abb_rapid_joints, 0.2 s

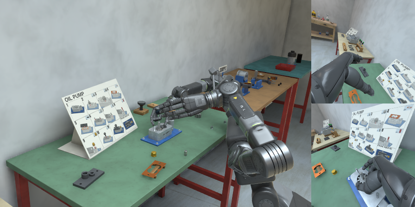R joints -31 129 65 116 110 -29 63, 531 -47 81, -15 71 -69, 97 23 2, 30, tips 16 16 124, 15 77 125, 6 44 67, -10 42 59, -21 39 53. L joints 46 121 40 130 90 -85 131, 409 299 308, 82 -28 -49, -40 -90 -16, 96, tips 15 12 123, 21 -106 124, 4 -106 125, -13 -107 122, -28 -104 102. Torso joints 78. Base. Camera 205 1412 714, 22 -92 -33, -97 -25 5
T_ROB_R: MoveAbsJ [-31.2,128.7,65.3,115.8,109.8,-28.7,63.3], vmax, fine, tool0;
T_ROB_R: g_MoveTo 29.7;
T_ROB_R: Set_thumb [16.2,15.9,123.8];
T_ROB_R: Set_index [15.5,77.3,125.1];
T_ROB_R: Set_middle [6.4,43.8,67.2];
T_ROB_R: Set_ring [-9.8,41.9,59.4];
T_ROB_R: Set_little [-21.3,39.3,53.5];
T_ROB_L: MoveAbsJ [45.6,121.1,39.8,129.7,90.3,-84.9,131.4], vmax, fine, tool0;
T_ROB_L: g_MoveTo 96.0;
T_ROB_L: Set_thumb [15.0,12.0,123.1];
T_ROB_L: Set_index [21.1,-105.6,124.2];
T_ROB_L: Set_middle [4.0,-106.2,125.3];
T_ROB_L: Set_ring [-12.6,-106.9,121.5];
T_ROB_L: Set_little [-28.2,-104.4,102.2];
Set_torso [78.1];
Set_base [0.0,0.0,0.0];

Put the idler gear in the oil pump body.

T_ROB_R: MoveAbsJ [-29.7,129.0,67.7,113.8,113.7,-32.1,61.5], vmax, fine, tool0;
T_ROB_R: g_MoveTo 30.0;
T_ROB_R: Set_thumb [15.5,15.6,123.8];
T_ROB_R: Set_index [15.5,78.2,125.1];
T_ROB_R: Set_middle [6.5,43.9,72.6];
T_ROB_R: Set_ring [-9.8,41.6,63.5];
T_ROB_R: Set_little [-20.8,39.3,57.4];
Set_base [-0.2,0.0,0.0];
